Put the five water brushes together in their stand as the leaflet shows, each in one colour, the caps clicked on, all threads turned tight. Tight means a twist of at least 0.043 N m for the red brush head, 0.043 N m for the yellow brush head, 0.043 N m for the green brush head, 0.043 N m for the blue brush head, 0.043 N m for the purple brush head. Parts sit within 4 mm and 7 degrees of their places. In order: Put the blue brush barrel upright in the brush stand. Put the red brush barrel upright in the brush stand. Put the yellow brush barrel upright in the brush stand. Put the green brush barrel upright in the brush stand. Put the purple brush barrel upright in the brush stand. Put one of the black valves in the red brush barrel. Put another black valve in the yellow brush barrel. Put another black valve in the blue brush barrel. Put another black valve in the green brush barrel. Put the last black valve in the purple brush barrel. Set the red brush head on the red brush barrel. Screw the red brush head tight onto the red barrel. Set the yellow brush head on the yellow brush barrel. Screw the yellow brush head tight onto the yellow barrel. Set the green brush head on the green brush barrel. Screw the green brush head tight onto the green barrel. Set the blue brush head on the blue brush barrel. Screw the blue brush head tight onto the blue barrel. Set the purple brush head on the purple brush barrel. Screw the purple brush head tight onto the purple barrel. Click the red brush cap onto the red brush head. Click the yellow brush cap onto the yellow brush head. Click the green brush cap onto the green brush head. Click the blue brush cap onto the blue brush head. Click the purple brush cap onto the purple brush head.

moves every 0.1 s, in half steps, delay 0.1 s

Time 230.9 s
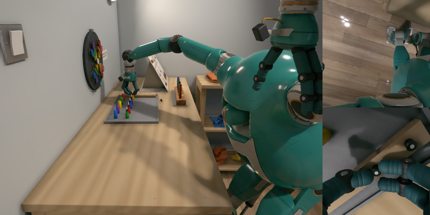C520 R455605584500600505420497560004t500489630i512510631m488508631e523528556 L562534358500600500474500597126t500575645i512426647m488426647e599513305

Rt500502498i500497498m500500498
Rt500504498i500496499m500499498
hold
hold
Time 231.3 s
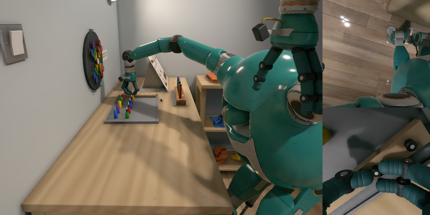C520 R455605584500600505420497560003t500488629i512510630m488506629e523528556 L562534358500600500474500597126t500575645i512426647m488426647e599513305

hold
Rm500499500
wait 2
R500490500
R500476500
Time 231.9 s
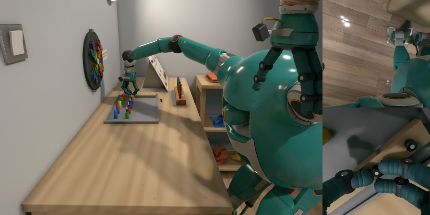C520 R455605584500600505420497560002t500489629i512511630m488505629e523528556 L562534358500600500474500597126t500575645i512426647m488426647e599513305

R503460501t500503499i500495498
R510450503500502500500t500502500i500496499m500501501
R534448507t500501500
R562452512500502500500
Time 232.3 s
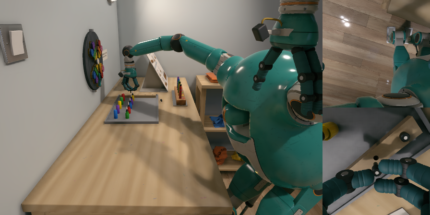C520 R456597584500600505421497561002t500489629i512511631m488505629e526526558 L562534358500600500474500597126t500575645i512426647m488426647e599513305

R581454514500504500500
R589452513t500502499i500496498e594546556
R589444511499504498500t500503499e582538539
R584436511501506497500t500503498i500496497m500499499
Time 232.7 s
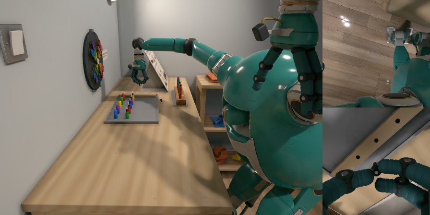C520 R472587587499600505422496562002t500489630i512510631m488505630e546534572 L562534358500600500475500597126t500575645i512426647m488426647e599513305

R579430506501506497500t500504498i500495497e559512517
R576428505e555488510
R575426503499504496500e551468505
R575426503499506496500t500504498i500494497m500499500e552468503
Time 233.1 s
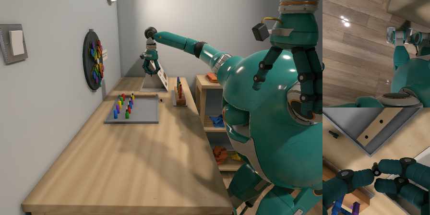C520 R490572588500600506424496565001t500489629i512510631m488505629e560537576 L562534358500600500474500597126t500575645i512426647m488426647e599513305

R577434509499506498500e554474502
R583448518499504498500e561472500
R590472528499504498500e573480497
R593496535501504497500t500503498e580498497
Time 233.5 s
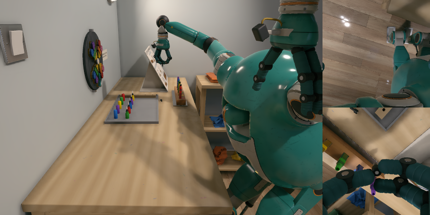C520 R507558591500600506427497568001t500489629i512510631m488504629e573531576 L562534358500600500474500597126t500575645i512426647m488426647e600513305

R585522536499504498500t500502499i500495497m500501501e575514497
R571542534499504498500m500502501
R549550525i500496498
R529550515
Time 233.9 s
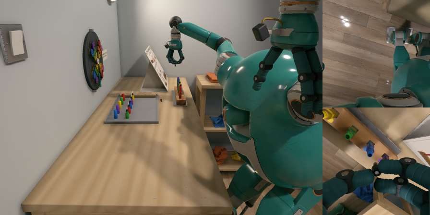C520 R525562598502600506429497571001t500489630i512510631m488505629e590533575 L562534358500600500475500597126t500575645i512426647m488426647e600513305

R513542508t500501499
R505532502500502500500
R501516502
R500506500
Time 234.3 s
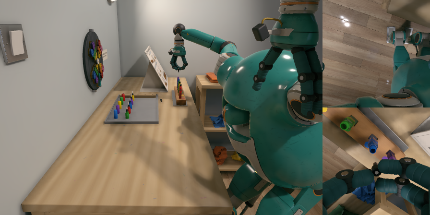C520 R529571600502600506430497571002t500489629i512510631m488506630e595537575 L562534358500600500474500597126t500575645i512426647m488426647e600513305

R500500500
Rt500502499i500496497
hold
hold
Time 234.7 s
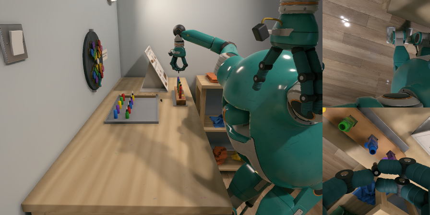C520 R529571600502600506430497571002t500489629i512510631m488506630e595538575 L562534358500600500474500597126t500575645i512426647m488426647e600513305

R501512496497500510500
R502526493495500517500
R502528495496500514500m500499500
R501522496
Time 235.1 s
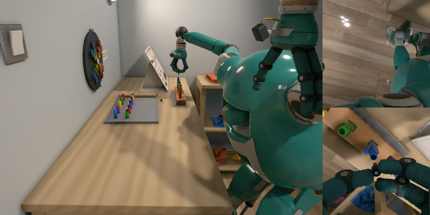C520 R529575599494600504430493571002t500489629i512510631m488506630e598541574 L562534358500600500475500597126t500575645i512426647m488426647e600513305

R499512498
hold
hold
R500502500
R500506500504500499500
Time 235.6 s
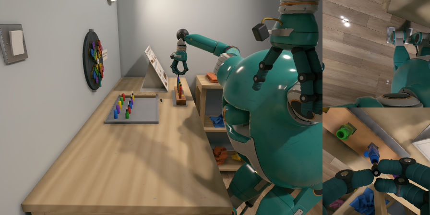C520 R529577599493600504430493571002t500489629i512510631m488505630e600543574 L562534358500600500474500597126t500575645i512426647m488426647e600513305

R500510500508500497500
R500510500509500495500
R501508502
R501508502502500499500
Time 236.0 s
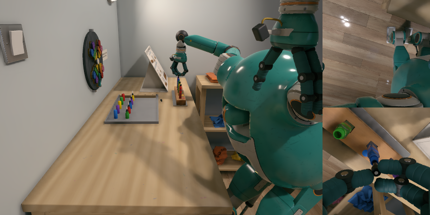C520 R529579599496600509430491571002t500489629i512510631m488505630e600543574 L562534358500600500474500597126t500575645i512426647m488426647e600513305

R503508503
R503508503
R501508502
R500508500
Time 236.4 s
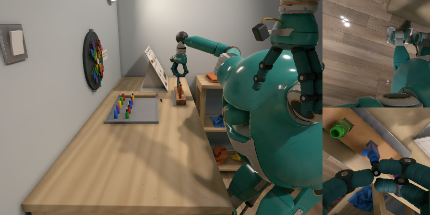C520 R530581600496600509430491571002t500489629i512510631m488505630e601544574 L562534358500600500474500597126t500575645i512426647m488426647e600513305

R499510498
R499512498
R500512500
R500510500
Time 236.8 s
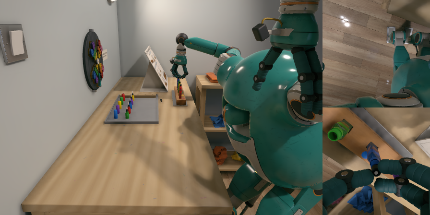C520 R530583599496600509430491571002t500489629i512510631m488505630e601545574 L562534358500600500474500597126t500575645i512426647m488426647e600513305

R500506500
R500500500i500495498
hold
Rt500503500
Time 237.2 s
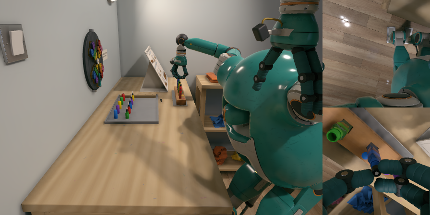C520 R530584599496600509430491571002t500489629i512510631m488505630e601545574 L562534358500600500474500597126t500575645i512426647m488426647e600513305

Ri500495497
hold
hold
Rt500502500i500496498
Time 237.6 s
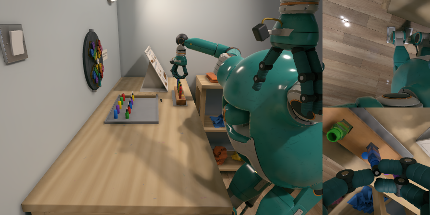C520 R530583599496600509430491571001t500489630i512510631m488505630e601545574 L562534358500600500474500597126t500575645i512426647m488426647e600513305

Rt500501500i500498499
Rt500499500i500501500m500501500
Rt500497500i500502500m500503500
Rt500496500i500503500m500504500
Rt500495500i500504500m500505500
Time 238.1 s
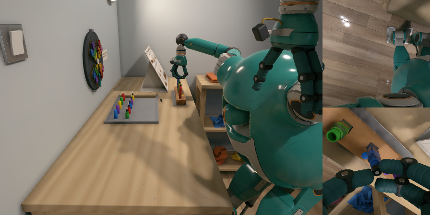C520 R530583599496600509430491571003t500488630i512512631m488506630e601545574 L562534358500600500474500597126t500575645i512426647m488426647e600513305

Rt500493500i500504499m500509500
Rt500497500m500508501
hold
Ri500501500
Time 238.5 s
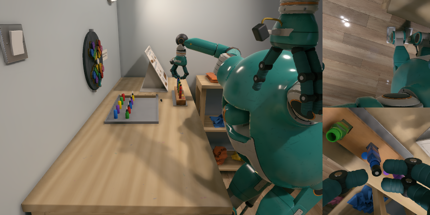C520 R530584599496600509430491571016t500482630i512516630m488514630e601545574 L562534358500600500474500597126t500575645i512426647m488426647e600513305

R500498500
R500488500
R495476498501500496500
R479472488499496485500
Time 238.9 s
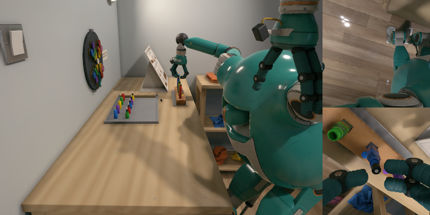C520 R530582599496600509430491571017t500482630i512516630m488516630e601545574 L562534358500600500474500597126t500575645i512426647m488426647e600513305

R458476477498494475500
R434488468500494470500
R416500462503492471500
R405510453504492475500
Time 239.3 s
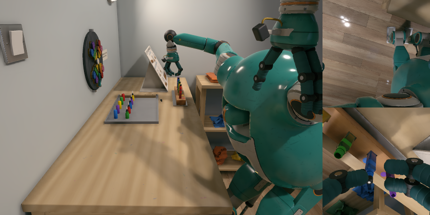C520 R519578594513599509427504568017t500482630i512516630m488516630e587537576 L562534358500600500474500597126t500575645i512426647m488426647e600513305

R402516450508492480500
R402516445513492483500
R405514440517492483500
R408512433522494484500
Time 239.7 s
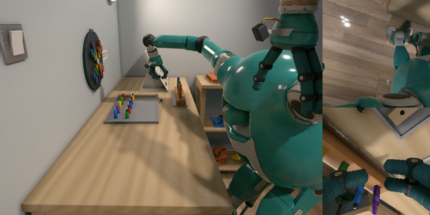C520 R499581583528595516424511564017t500482630i512516630m488516630e560530575 L562534358500600500474500597126t500575645i512426647m488426647e600513305

R411504429527498486500
R418486431535504492500
R429468438541508496500
R460466465532512501500e446484455
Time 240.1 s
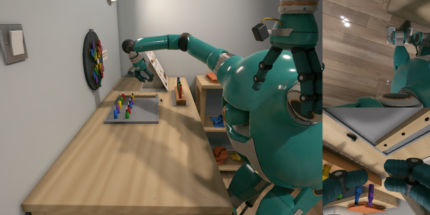C520 R480579569537585537425504566017t500482630i512516630m488516630e534526564 L562534358500600500474500597126t500575645i512426647m488426647e599513305

R489470493520516508500e485482482
R503472509512518511500e507478495
R506474511510516509500e508478497
R505476513508516510500e508482499
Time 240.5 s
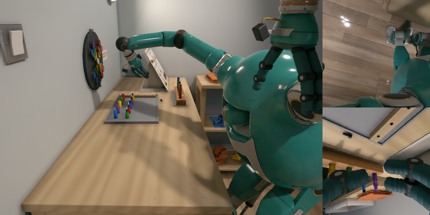C520 R477573568538581544434490575017t500482630i512516630m488516630e528522558 L562534358500600500475500597126t500575645i512426647m488426647e600513305

R504494530493520515500e521506518
R498516549474522522500
R468538554462508524500
R433546545459488523500
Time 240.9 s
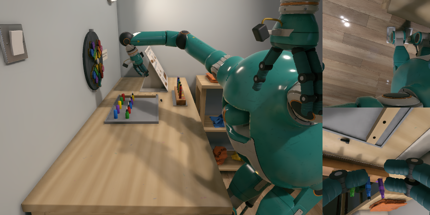C520 R477574575533590530447491584017t500482630i512516630m488516630e532523561 L562534358500600500474500597126t500575645i512426647m488426647e599513305

R423542529466478518500
R429538521473474514500
R434540517477474514500
R433544513484474516500
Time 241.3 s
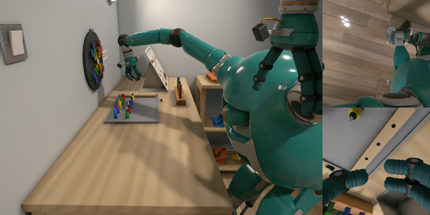C520 R462583581518598511435504576017t500482630i512516630m488516630e524520554 L562534358500600500474500597126t500575645i512426647m488426647e599513305

R434544511490476519500
R439548507493480517500
R450550507496484514500
R464550506498486511500
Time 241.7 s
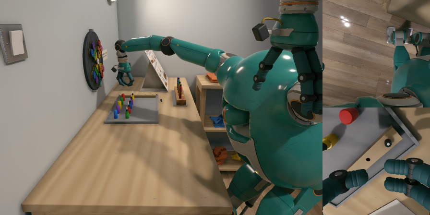C520 R448592583505600506423500564017t500482630i512516630m488516630e512529545 L562534358500600500474500597126t500575645i512426647m488426647e599513305

R480542503
R492528503499498504500
hold
hold
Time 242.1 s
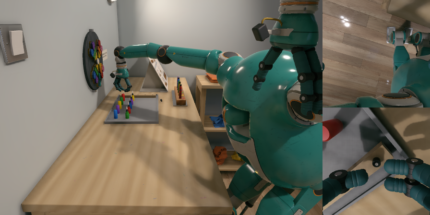C520 R445600583500600505420497560017t500482630i512516630m488516630e508539541 L562534358500600500474500597126t500575645i512426647m488426647e599513305

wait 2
R500502500
R500504500
R500508500
R500510500
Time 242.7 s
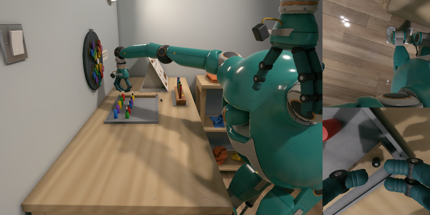C520 R444600584500600505420497561017t500482630i512516630m488516630e508539542 L562534358500600500474500597126t500575645i512426647m488426647e599513305

R500512500
R500512500
R500512500
R500510500
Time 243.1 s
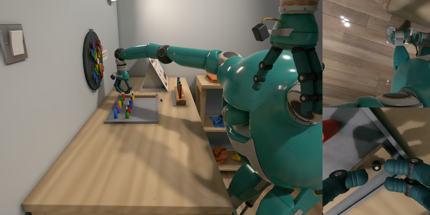C520 R444602583500600505420497561017t500482630i512516630m488516630e508539542 L562534358500600500474500597126t500575645i512426647m488426647e599513305

R500510500
R500512500
R500508500
R500500500
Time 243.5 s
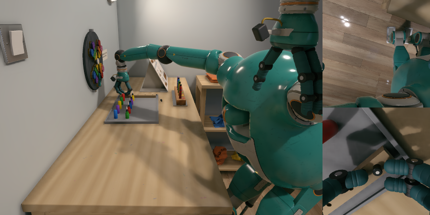C520 R445605583500600505420497560017t500483629i512516630m488516630e508540542 L562534358500600500474500597126t500575645i512426647m488426647e599513305

hold
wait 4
Rt500503500i500497500m500497500
Rt500505500i500495500m500495500
R500502500
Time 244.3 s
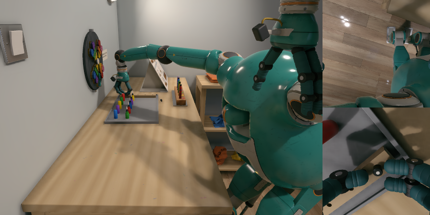C520 R445605583500600505420497560016t500483629i512516630m488516631e508540542 L562534358500600500474500597126t500575645i512426647m488426647e599513305

Rt500504500i500495500m500495500
R500504500i500495500m500495500
Rt500503500i500498500m500495500
R500502500t500498500i500501500m500495500
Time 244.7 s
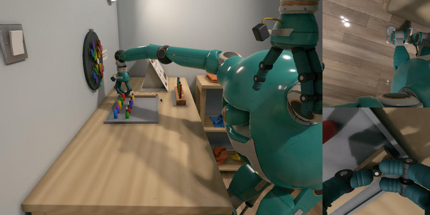C520 R445605583500600505420497561005t500488629i512511630m488510631e508540542 L562534358500600500474500597126t500575645i512426647m488426647e599513305

Rt500499500i500499500m500500499
R500504500t500501499i500497499m500500499
Rt500504498i500496499m500499498
hold
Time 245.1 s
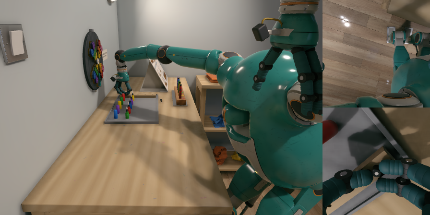C520 R445605583500600505420497561004t500488629i512511630m488507630e508540542 L562534358500600500474500597126t500575645i512426647m488426647e599513305

Rm500498499
Ri500496499
Rt500503499
hold
Ri500495499
hold
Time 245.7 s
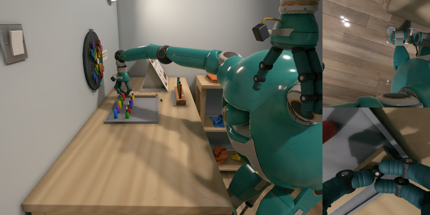C520 R445605583500600505420497561002t500489629i512511630m488505628e508540542 L562534358500600500474500597126t500575645i512426647m488426647e599513305

R500500500
R500492500
R501478502
R505460502
R510448503t500501500i500496498m500501501
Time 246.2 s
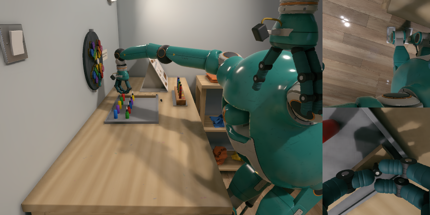C520 R444601584500600505420497560001t500489629i512511631m488505628e508539542 L562534358500600500474500597126t500575645i512426647m488426647e599513305

R524454507500502500500
R538468512
R545476514
R547476513499502498500e564472556
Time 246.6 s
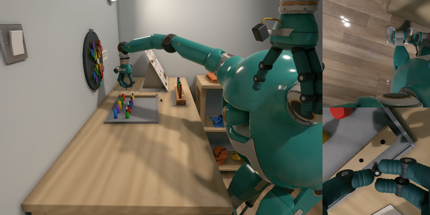C520 R451593585500600505421497561002t500489629i512510631m488505629e515526547 L562534358500600500475500597126t500575645i512426647m488426647e599513305

R553476513e578498572
R557478512
R560480508t500502499e583566579
R568472508502502499500i500496497m500499500e582588569
